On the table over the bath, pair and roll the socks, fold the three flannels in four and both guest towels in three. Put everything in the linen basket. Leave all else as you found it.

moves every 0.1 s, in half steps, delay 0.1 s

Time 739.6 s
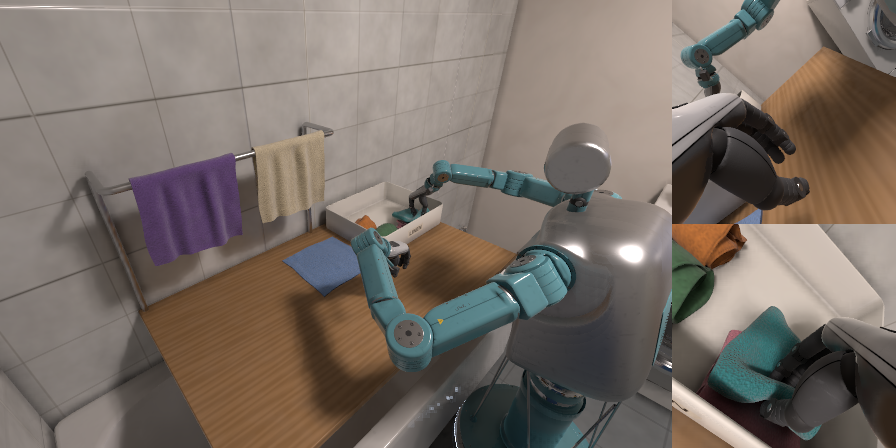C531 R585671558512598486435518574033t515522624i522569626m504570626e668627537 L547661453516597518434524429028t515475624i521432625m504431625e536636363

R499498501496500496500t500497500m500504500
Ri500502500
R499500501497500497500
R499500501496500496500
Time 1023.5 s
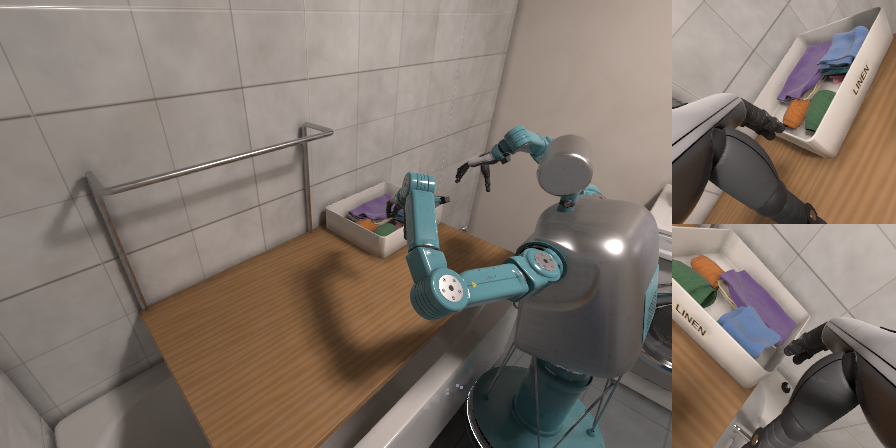C531 R628629540497600502425497566096t515487623i521606624m504606625e704606564 L547631471498600509524509403096t515512623i521396625m504394625e552620380

hold
hold
hold
hold
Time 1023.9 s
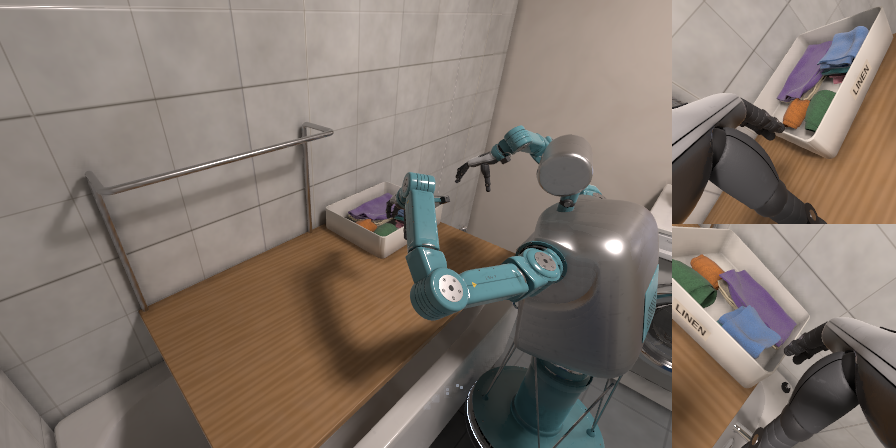C531 R628629540497600502425497566096t515487623i521606624m504606625e704606564 L547631471498600509524509403096t515512623i521396625m504394625e552620380

done
